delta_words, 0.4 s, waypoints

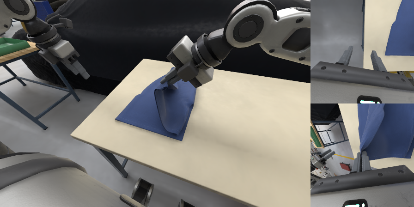R 34 196 287, -56 76 33, 73 64 -23, 3. L -289 219 377, 13 97 22, 86 0 -51, 53. Base. Head 23 46. Camera 570, 0 72 70, 100 0 0

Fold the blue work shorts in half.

R right 26 near 4 cw 4 close 3 L right 4 away 2 tipaway 0 B500500532 E500500
